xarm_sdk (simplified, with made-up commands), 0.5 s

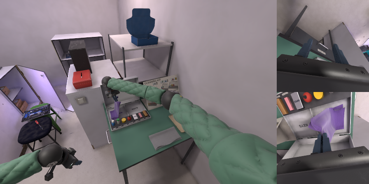R 918 56 192, 5 -21 -98, -22 95 -21, 3. L 486 304 141, 28 -12 -95, 67 73 11, 60. Base. Head -10 37. Camera 150 -9 853, 78 -14 -61, -17 -98 0
right.set_servo_cartesian([918.3, 56.0, 191.6, -167.6, 0.1, -167.1])
right.set_gripper_position(24)
left.set_servo_cartesian([486.4, 304.2, 140.6, 173.5, 16.8, 135.6])
left.set_gripper_position(465)
base.move(0.0, 0.0, 0.0)
head.move(-10.0, 37.0)

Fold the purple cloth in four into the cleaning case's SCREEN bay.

right.set_servo_cartesian([924.9, 29.3, 171.8, -162.3, 0.1, -167.1])
right.set_gripper_position(0)
left.set_servo_cartesian([486.4, 303.7, 140.8, 173.5, 16.8, 135.6])
base.move(-0.1, -0.1, 0.0)
